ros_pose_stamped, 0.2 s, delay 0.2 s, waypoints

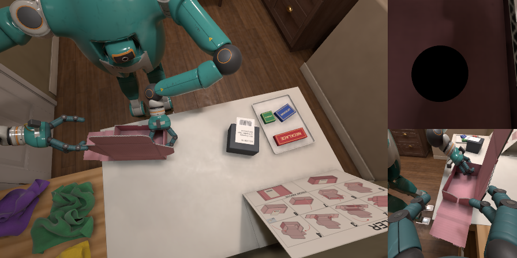R 434 -185 165, -7 85 -51, 99 12 7, 90, tips 0 -52 145, 12 73 146, -12 39 141. L 527 79 36, 82 -7 -57, 8 100 -1, 10, tips 0 14 128, 12 -14 130, -12 -12 128. Base. Camera 736 159 751, -35 8 -93, 24 97 0
right_pose: {position: {x: 0.4337, y: -0.1849, z: 0.1651}, orientation: {x: -0.564, y: -0.663, z: -0.348, w: 0.349}}
right_gripper: {position: 0.0903}
right_thumb: {thumb_x: 0.0000, thumb_y: -0.0515, thumb_z: 0.1453}
right_index: {index_x: 0.0115, index_y: 0.0725, index_z: 0.1457}
right_middle: {middle_x: -0.0115, middle_y: 0.0392, middle_z: 0.1410}
left_pose: {position: {x: 0.5272, y: 0.0790, z: 0.0359}, orientation: {x: 0.034, y: 0.886, z: -0.022, w: 0.462}}
left_gripper: {position: 0.0104}
left_thumb: {thumb_x: 0.0000, thumb_y: 0.0143, thumb_z: 0.1285}
left_index: {index_x: 0.0115, index_y: -0.0143, index_z: 0.1303}
left_middle: {middle_x: -0.0115, middle_y: -0.0122, middle_z: 0.1280}
base: {forward: 0.0000, left: 0.0000, turn_left: 0.000}

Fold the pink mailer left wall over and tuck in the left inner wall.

right_pose: {position: {x: 0.4401, y: -0.1572, z: 0.1639}, orientation: {x: -0.482, y: -0.764, z: -0.326, w: 0.278}}
right_gripper: {position: 0.0727}
right_thumb: {thumb_x: 0.0000, thumb_y: -0.0438, thumb_z: 0.1441}
right_index: {index_x: 0.0115, index_y: 0.0689, index_z: 0.1464}
right_middle: {middle_x: -0.0115, middle_y: 0.0200, middle_z: 0.1304}
left_pose: {position: {x: 0.5279, y: 0.0799, z: 0.0354}, orientation: {x: 0.030, y: 0.886, z: -0.016, w: 0.462}}
left_gripper: {position: 0.0002}
left_thumb: {thumb_x: 0.0000, thumb_y: -0.0034, thumb_z: 0.1155}
left_index: {index_x: 0.0115, index_y: -0.0001, index_z: 0.1227}
left_middle: {middle_x: -0.0115, middle_y: 0.0027, middle_z: 0.1191}
base: {forward: -0.0001, left: -0.0003, turn_left: 0.000}
